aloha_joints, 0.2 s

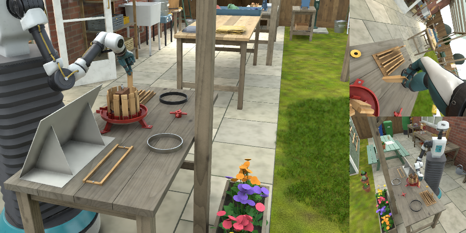R joints 2 20 122 34 -80 -43, 449 -256 986, 29 -19 -94, 63 78 4, 2, tips 15 38 125, 24 54 126, 6 55 126, -10 41 58, -22 41 52. Torso joints 461. Base. Camera -606 -1721 1509, 63 67 -40, 72 -69 -1
[0.038, 0.353, 2.130, 0.600, -1.396, -0.748, 0.02, 0.015, 0.038, 0.125, 0.024, 0.054, 0.126, 0.006, 0.055, 0.126, -0.010, 0.041, 0.058, -0.022, 0.041, 0.052, 0.461, 0.000, 0.000, 0.000]

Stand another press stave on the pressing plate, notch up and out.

[-0.028, 0.377, 2.172, 0.487, -1.338, -0.587, 0.01, 0.016, 0.047, 0.122, 0.023, 0.050, 0.124, 0.006, 0.050, 0.124, -0.010, 0.042, 0.058, -0.021, 0.041, 0.053, 0.461, 0.000, 0.000, 0.000]
